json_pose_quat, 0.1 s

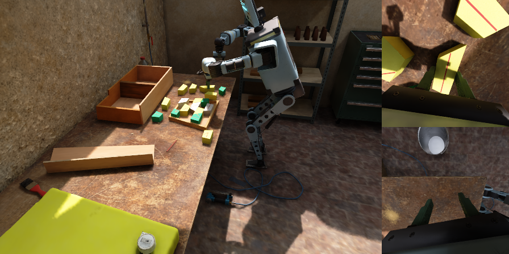R 451 -262 131, 0 0 -100, -98 -21 0, 61. L 493 46 49, 0 0 -100, 37 -93 0, 48. Base. Camera 103 2030 1007, 22 -80 -56, -97 -25 -3
{"right": {"position": [0.451, -0.262, 0.131], "rotation": [0.001, -0.778, 0.628, -0.001], "gripper": 0.061}, "left": {"position": [0.493, 0.046, 0.049], "rotation": [0.002, -0.983, -0.186, 0.002], "gripper": 0.048}, "base": [0.000, 0.000, 0.000]}

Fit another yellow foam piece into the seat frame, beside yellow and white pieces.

{"right": {"position": [0.451, -0.262, 0.132]}, "left": {"position": [0.497, 0.063, 0.074], "rotation": [0.002, -0.990, -0.142, 0.002], "gripper": 0.047}}
